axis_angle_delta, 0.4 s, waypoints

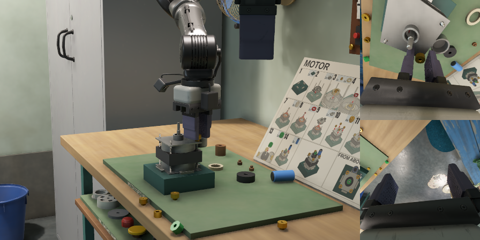R 420 -300 361, 0 0 -100, 0 -100 0, 94. L 313 184 133, 0 0 -100, 67 74 0, 23. Base. Camera 400 -1014 418, -10 97 -21, 99 10 0

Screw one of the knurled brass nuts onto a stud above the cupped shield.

right position: 0.0 0.0 0.0
left position: 0.0 0.0 0.0; rotation: 0.00 0.00 1.00 51.8
base: 0.0 0.0 0.0
